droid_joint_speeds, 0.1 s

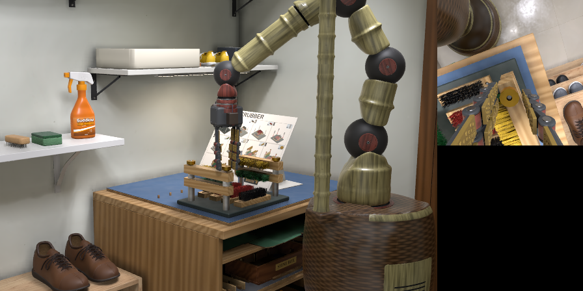R joints -59 -12 32 108 0 52 -125, 250 365 180, 1 0 -100, -8 100 0, 37. Torso joints 196. Base. Camera -1406 1107 541, 91 -39 -17, -40 -92 1

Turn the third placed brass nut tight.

[0.01, -0.02, 0.00, 0.02, 0.01, -0.02, -1.55, 0.85, 0.000, 0.000, 0.000, 0.00]
